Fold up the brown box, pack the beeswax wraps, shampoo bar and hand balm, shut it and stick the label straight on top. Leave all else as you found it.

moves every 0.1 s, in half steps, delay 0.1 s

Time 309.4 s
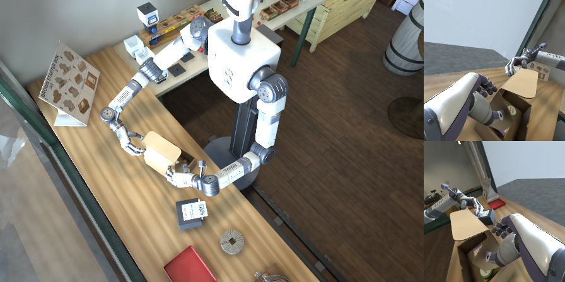C560 R420820426583555493498490400047t514515624i521577625m504577625r487578622l472579609e426783517 L461819396469555577595510531047t515485625i521423626m504423625r487422621l473420609e564812413

R524518525472500522500t501502500 L519518531472500522500
R523522531466500524500t500502500 L521522530468500525500t501499500
R522524528466500524500t500502500 L521524527468500525500e544506542
R519528526466500524500t500502500 L518528523468500525500i500501500e549500531
R517530522466500524500 L517532522468500525500e545498531
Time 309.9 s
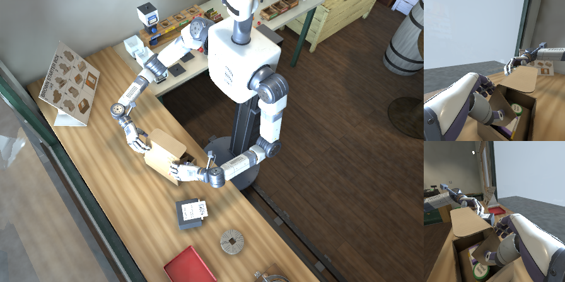C560 R426824431572566478502467406047t515516624i521578625m504577625r487578622l472579609e431790531 L465824403458566562590534525047t515484625i521422626m504423625r487422621l473420609e573813423

R516534520466500524500 L515534521468500525500t500498499e537498535
R516534520468500525500 L513532520469500523500i500502500e535498531
R515536517468500525500t499502500i500498501 L512534519469500523500e534496521
R512534515469500523500 L510532514470500521500t499499500i500503500e526496523
R507524507479500515500i500497500 L506524506479500515500i500503499e512498519
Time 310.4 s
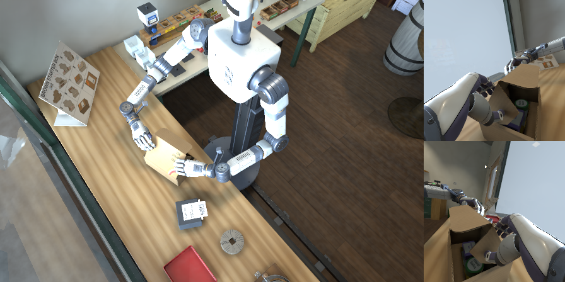C560 R429832436557570458512443419047t515517624i521579625m504577625r487578622l472579609e440796539 L468832407443570543581558513046t516483624i521422626m504423625r487422621l473420609e583813430

hold
Lt500501500
Rt500501500i500497500
L500500500
R496496502t500488500i500510500m500512500r500512500l500512499 Lt500512501i500488501m500488500r500488500l500488499
